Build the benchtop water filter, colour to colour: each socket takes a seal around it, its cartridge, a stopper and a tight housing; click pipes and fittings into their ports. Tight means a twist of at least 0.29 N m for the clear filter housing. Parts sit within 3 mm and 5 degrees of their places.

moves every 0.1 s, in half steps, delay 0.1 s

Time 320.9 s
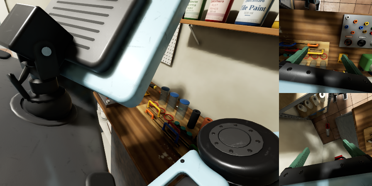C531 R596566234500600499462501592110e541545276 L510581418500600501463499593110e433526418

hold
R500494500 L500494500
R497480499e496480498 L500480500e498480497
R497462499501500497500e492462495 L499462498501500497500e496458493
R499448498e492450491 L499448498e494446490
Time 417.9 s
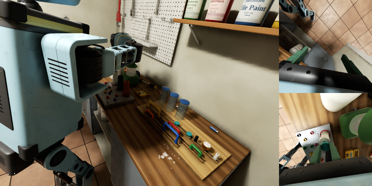C531 R464597495500600500585500553028e497544425 L329591476500600500410500543110e274568431

R500500500
R500502500
R500506498
R499510496
R497510495
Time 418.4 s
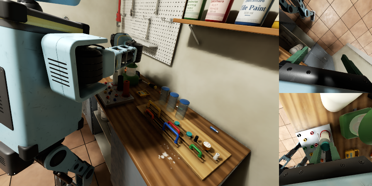C531 R464598495500600500585500553028e497545425 L329591477500600500410500543110e274568431

R497510497
R500510498
R500512500
R500512500
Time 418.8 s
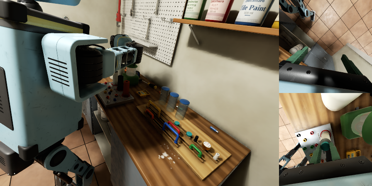C531 R463600494500600500585500553028e498546425 L329591476500600500410500543110e274568431

R500510500
R500514500
R500518500
R500518500
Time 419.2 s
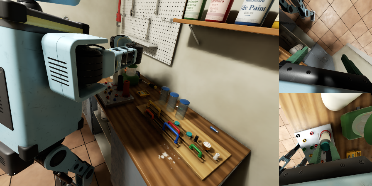C531 R463601494500600500585500553028e498547425 L329591476500600500410500543110e274568431

R500522500
R500526500498500500500
R502526500
R502530500
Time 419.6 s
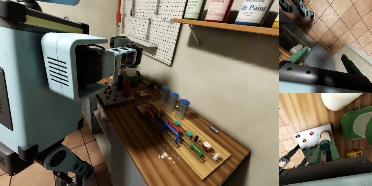C531 R463602494500600500585500553028e497547425 L328591476500600500410500543110e274567431

R501534498
R500502502500500500500
R502502501
hold
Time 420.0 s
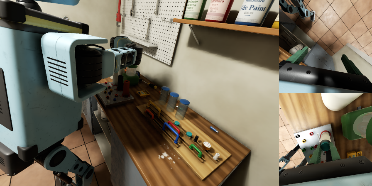C531 R463602494499600500585500553028e498547425 L329591477500600500410500543110e274568431

hold
hold
L500502500
R500502500498500499520
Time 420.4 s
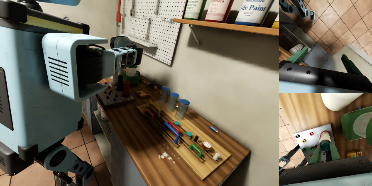C531 R463602494500600501585500553028e498547424 L329590476500600500410500543110e274568431

R500502498
hold
hold
hold
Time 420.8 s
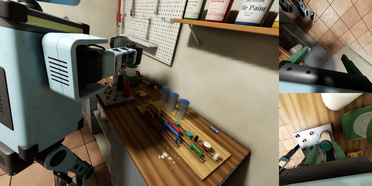C531 R463603494500600500585500553048e497547425 L329591476500600500410500543110e274568431

R500488500
R500472500
R507468494
R516474483500504500500
